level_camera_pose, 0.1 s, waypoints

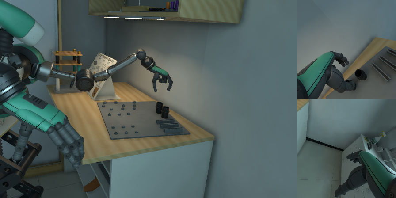R -180 267 439, 0 100 0, 100 0 9, 96, tips 15 -12 123, 21 106 124, 4 106 125, -13 107 122, -28 104 102. L 102 328 1302, 12 99 3, -98 13 -17, 56, tips 15 -11 124, 24 -82 126, 6 -82 125, -10 -40 66, -21 -39 60. Base. Camera 1303, 2 29 96, 100 -8 0
R455567360500600500600500509096t500500500i500500500m500500500r500500500l500500500 L526582575512599503402513483056t500500500i500500500m500500500r500500500l500500500 B500500500

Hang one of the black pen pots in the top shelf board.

R455566360 L535599578512599503402512483056t500500501l501500500 B500501500
